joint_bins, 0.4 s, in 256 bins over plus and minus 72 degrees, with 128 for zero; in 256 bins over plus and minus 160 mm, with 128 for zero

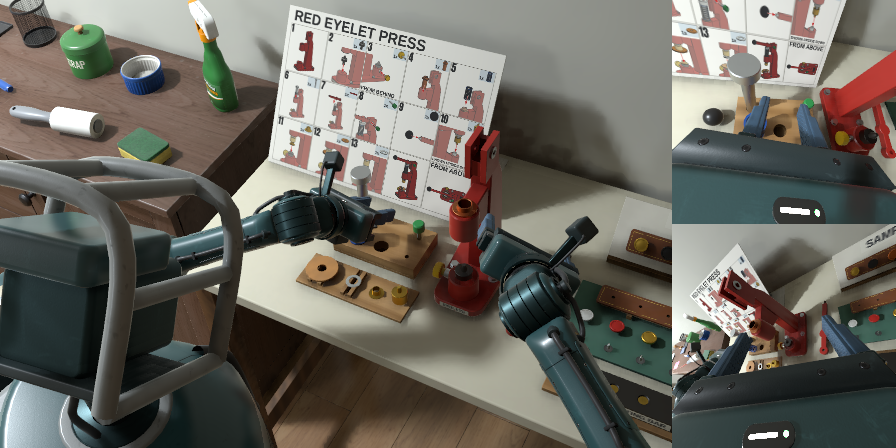R joints 71 48 -68 114 46 -49 -113, 570 -96 1048, 74 48 -47, 30 -86 -41, 100. L joints 39 36 -46 103 13 -66 -130, 610 201 905, 82 0 -57, 0 -100 1, 40. Torso joints 380. Base. Camera -99 -454 1877, 48 51 -72, 65 -75 -10

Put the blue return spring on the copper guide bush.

128 128 128 128 128 128 128 232 119 142 132 146 130 126 133 92 128 128 128 128
